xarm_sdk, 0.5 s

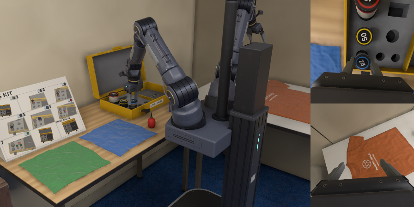R 126 -699 375, -20 -54 -82, -94 34 0, 110. L 507 48 85, 8 0 -100, 2 -100 0, 45. Base. Camera -681 1276 778, 59 -71 -38, -77 -64 0
right.set_servo_cartesian([125.6, -699.3, 375.2, 179.9, -35.0, -109.9])
right.set_gripper_position(850)
left.set_servo_cartesian([506.9, 48.1, 85.0, -179.8, -4.8, 1.1])
left.set_gripper_position(346)
base.move(0.0, 0.0, 0.0)

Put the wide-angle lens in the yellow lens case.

left.set_servo_cartesian([506.6, 48.8, 79.0, -179.8, -4.8, 1.1])
left.set_gripper_position(317)
